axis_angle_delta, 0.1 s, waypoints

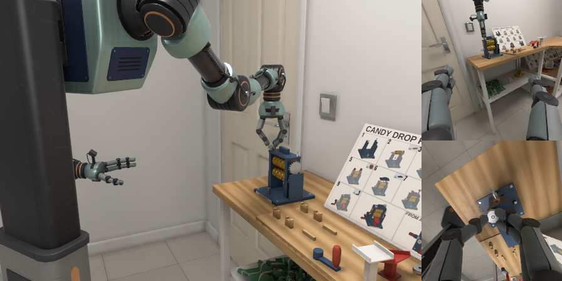R 646 -224 1036, 1 -1 -100, 50 -86 1, 11, tips 0 -15 145, 12 13 147, -12 14 147. L 373 227 931, 44 -90 -2, -88 -43 -19, 126, tips 0 75 145, 12 -74 147, -12 -74 147. Base. Camera -523 -693 1339, 83 51 -23, 52 -85 -2

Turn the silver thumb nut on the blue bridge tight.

right position: 0.0 0.0 -0.5; rotation: 0.01 0.01 -1.00 40.6; gripper: 1.3; thumb: 0.0 0.0 0.0; index: 0.0 0.4 0.2; middle: 0.0 -0.1 0.0
left position: 0.0 -0.1 0.0; rotation: 0.86 -0.50 -0.09 0.9
base: 0.0 0.0 0.0
